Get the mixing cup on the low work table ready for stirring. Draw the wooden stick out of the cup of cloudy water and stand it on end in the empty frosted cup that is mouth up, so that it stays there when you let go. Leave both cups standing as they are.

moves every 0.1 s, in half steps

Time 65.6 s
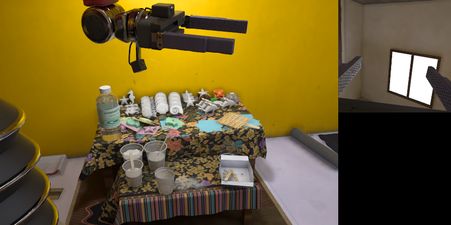C525 R531526383592507462538494592128

R501502502500500500460
R496510508503500503460
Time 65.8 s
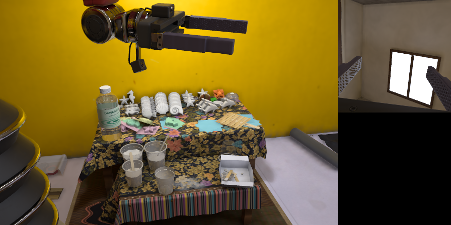C525 R531526383592507462538494592128

R488524515509498509460
R480538523514496516500
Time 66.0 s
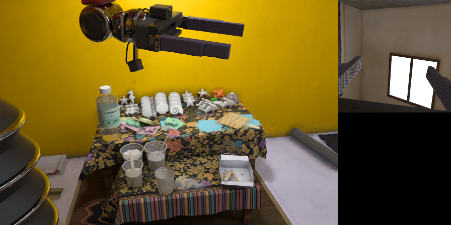C525 R530528384592511463538492592128

R475548532520496521500
R468556538523498524460
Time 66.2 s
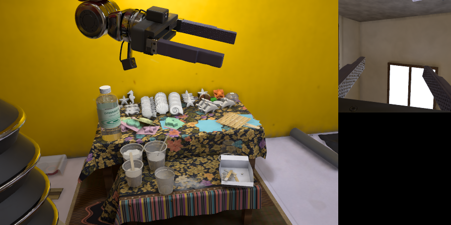C525 R526534389591522466537487592109

R463560542526500527460
R459560543528500527460
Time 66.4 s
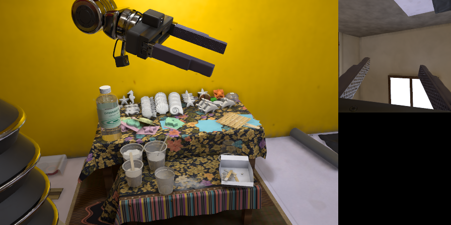C525 R522540393589534469539482590091

R458560544528502527460
R459560541528504528460
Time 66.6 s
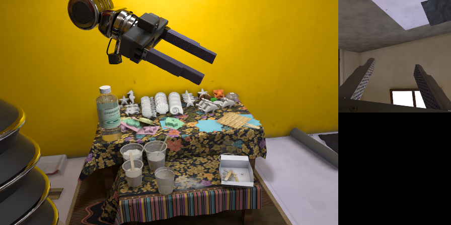C525 R517546397585545472541477588073

R459558543528506528460
R459556543528506527463
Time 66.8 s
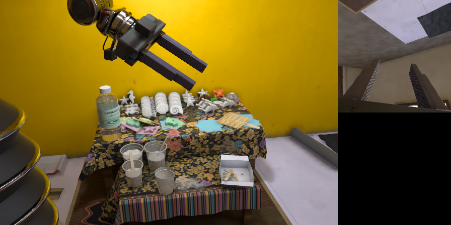C525 R513552402579556475546472584055

R459556543528508527500
R459554541528508528500
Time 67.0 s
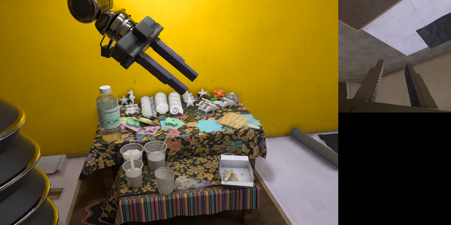C525 R509557405575563478550469581042

R458554544527510529500
R458554544526510527500
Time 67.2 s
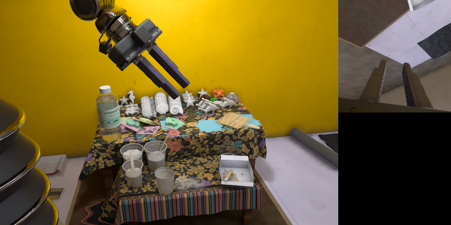C525 R504563411565574483558466574032

R458556544526512527500
R457556542524512528500
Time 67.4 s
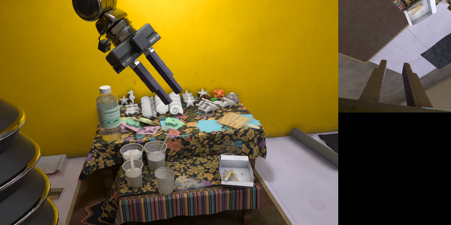C525 R499569415557581487564465568032

R458556544524514528500
R455558542525514530500
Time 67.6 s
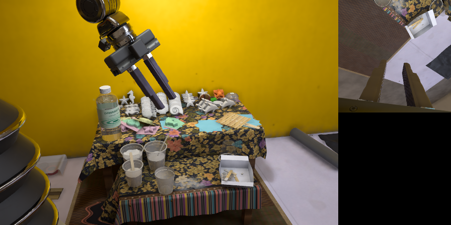C525 R494575420548587492571466562032

R455558542523514530500
R456558544522514528500
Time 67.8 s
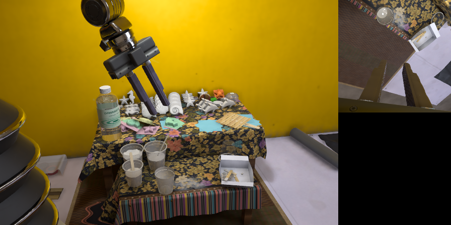C525 R490579423541591495576469557032

R456560546522514528500
R456564546521516531500
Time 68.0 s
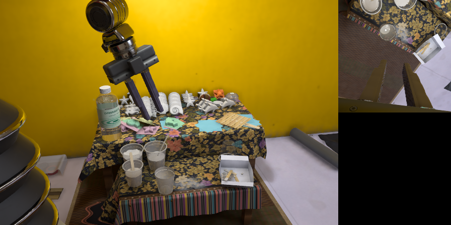C525 R484587429529596502584474548032

R456566546521516531500
R456566551520514529500
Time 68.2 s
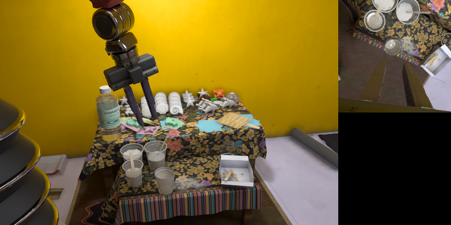C525 R481592433521598506588479543032

R456568551520514529500
R458568550518514530500
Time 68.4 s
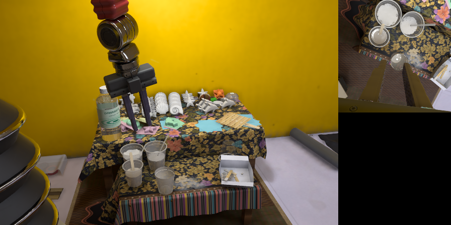C525 R476599438511599512592485537032

R462566544516514528500
R467560540514512523500
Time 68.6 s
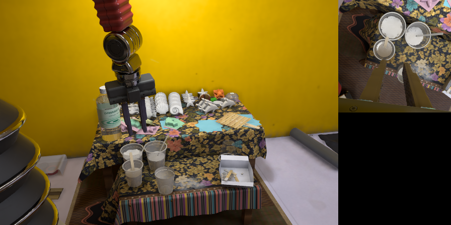C525 R470608444500598518595495530032

R473552534513510519500
R480542528511506515500
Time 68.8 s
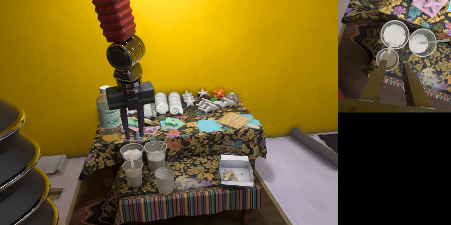C525 R467613447494597523596500527032

R484532522508504512500
R490522514504502507500
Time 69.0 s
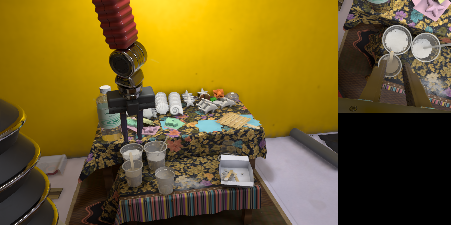C525 R466616449491596525597502526032

hold
hold
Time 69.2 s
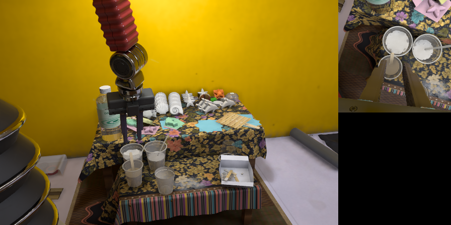C525 R465616450490596525597503526032

hold
hold
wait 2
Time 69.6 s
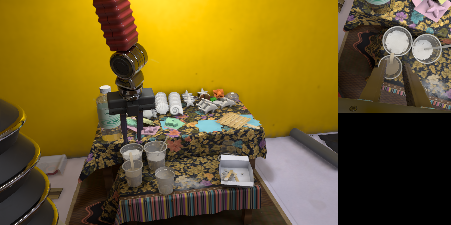C525 R465616450490596526597503526032

R503504501
hold
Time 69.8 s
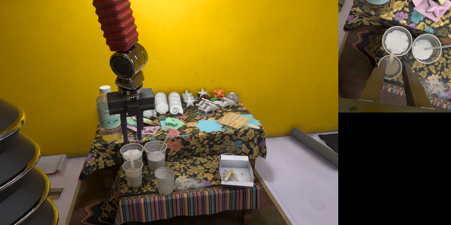C525 R466616450491596526597503526032

R500504500
hold
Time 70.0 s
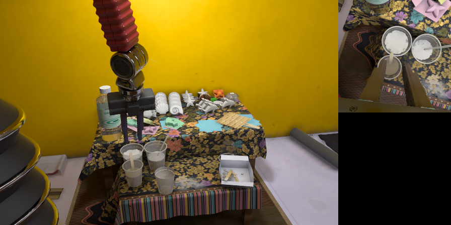C525 R466616450490596526597503526032

hold
R492520509
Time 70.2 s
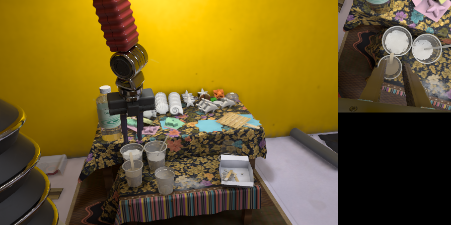C525 R465616450490596526597503526032

R485540518502498499500
R484550520502496499500
